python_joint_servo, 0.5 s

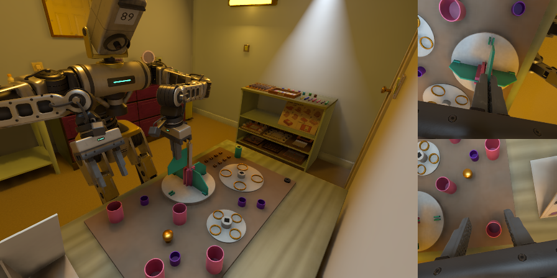R joints 79 67 -73 128 69 -84 -121, 428 -250 193, 42 1 -91, 2 -100 0, 53. L joints 87 1 -81 73 82 -103 158, 457 -40 178, 1 10 -99, -100 7 -1, 2. Torso joints 389. Base. Camera 883 -454 547, -52 72 -46, 79 61 6
right.servo_j([1.378, 1.176, -1.282, 2.239, 1.207, -1.475, -2.116])
right.gripper.move(0.053)
left.servo_j([1.517, 0.010, -1.419, 1.280, 1.430, -1.793, 2.750])
left.gripper.move(0.002)
torso.move(0.389)
base.move(0.000, 0.000, 0.000)

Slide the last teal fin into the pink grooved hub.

right.servo_j([1.378, 1.176, -1.282, 2.239, 1.208, -1.476, -2.116])
left.servo_j([1.497, 0.010, -1.429, 1.276, 1.414, -1.778, 2.746])
left.gripper.move(0.001)
